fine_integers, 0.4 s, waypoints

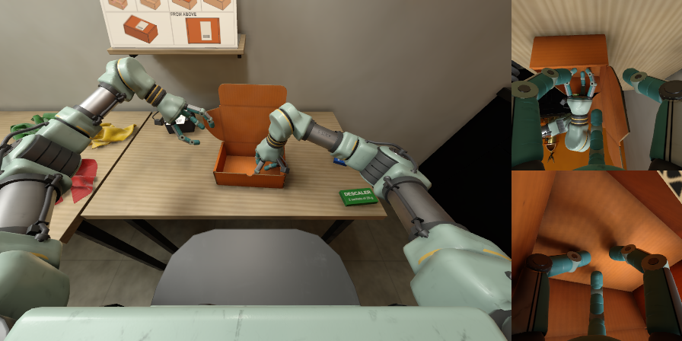R 534 -24 17, 12 25 -96, 2 97 25, 30, tips 0 -17 142, 22 14 146, -23 13 147. L 592 187 148, 2 -64 -76, 90 34 -27, 73, tips 0 45 146, 38 -22 147, -38 -22 147. Base. Head 0 50. Camera 100 1 519, 64 0 -77, 0 -100 0
53428,-2380,1720,451,30042,3829,3039,0,-1712,14178,2242,1394,14644,-2260,1298,14660,59168,18691,14838,14029,22362,-8040,7343,0,4525,14640,3842,-2250,14679,-3837,-2228,14693,0,0,0,-9,8733

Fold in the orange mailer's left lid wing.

53201,-2215,202,459,30121,3882,4628,0,-4117,15086,2266,1301,14694,-2296,1306,14670,59787,15735,14501,14263,22120,-7924,7388,0,4563,14707,3855,-2200,14665,-3852,-2243,14690,3,6,1,-16,8731
